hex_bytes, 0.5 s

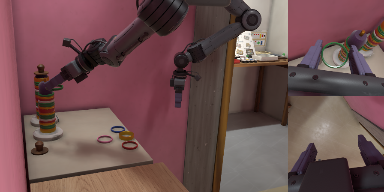R 185 480 1513, 0 100 0, 16 0 99, 94. L -302 288 1078, -81 57 14, 17 0 98, 59. Base. Camera 519, 1 29 96, 100 -3 0

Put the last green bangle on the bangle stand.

800800800800800800000AC3AF597C8187FF7D46D9800800800
